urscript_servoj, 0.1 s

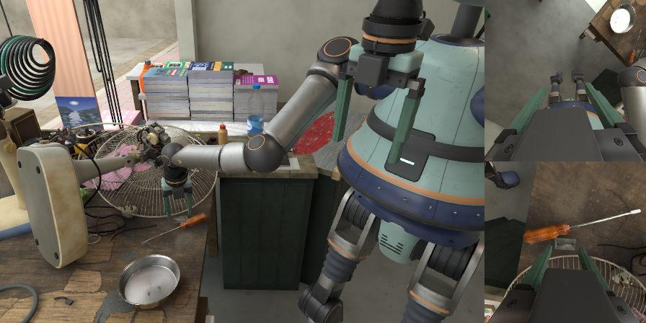R joints 59 -2 98 75 114 68 41, 358 -531 30, -5 -12 -99, 88 -47 1, 54. L joints 129 12 -94 91 128 -94 79, 348 -2 483, 0 0 -100, 0 -100 0, 80. Torso joints 392. Camera 786 185 723, -59 -61 -53, -72 70 1
servoj([1.0300, -0.0368, 1.7190, 1.3051, 1.9900, 1.1856, 0.7078]) # right
rq_move(83) # right
servoj([2.2484, 0.2091, -1.6395, 1.5920, 2.2340, -1.6345, 1.3810]) # left
rq_move(0) # left
set_torso([0.392])

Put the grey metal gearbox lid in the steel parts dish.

servoj([1.0083, -0.0311, 1.7290, 1.2711, 2.0010, 1.1596, 0.7163]) # right
